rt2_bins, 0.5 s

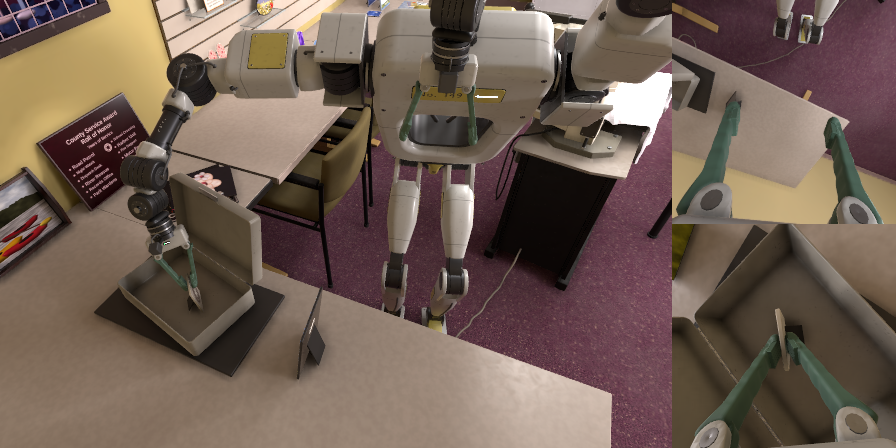R 466 -664 95, 29 32 -90, 50 -85 -14, 5. L 352 -48 539, 0 0 -100, 0 100 0, 124. Camera 1147 -121 1035, -71 -13 -69, -15 99 -3

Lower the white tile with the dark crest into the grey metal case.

0 128 128 128 128 128 128 183 128 128 128 128 128 128 0
